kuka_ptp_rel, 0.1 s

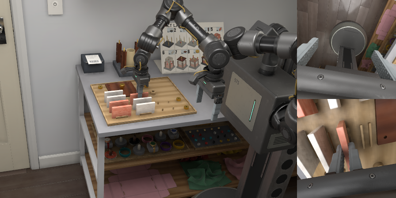R joints -39 133 24 120 -54 16 148, 433 -414 61, 0 0 -100, 1 -100 0, 11. L joints 161 15 -122 117 -45 56 -165, 370 112 307, 0 0 -100, 0 -100 0, 110. Torso joints 570. Base. Camera 969 1039 982, -32 -79 -52, -94 33 8

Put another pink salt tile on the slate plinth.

R: PTP_REL {A1 0.80, A2 0.09, A3 0.01, A4 0.01, A5 -0.37, A6 0.72, A7 -0.04}
R: GRIP(0.0)
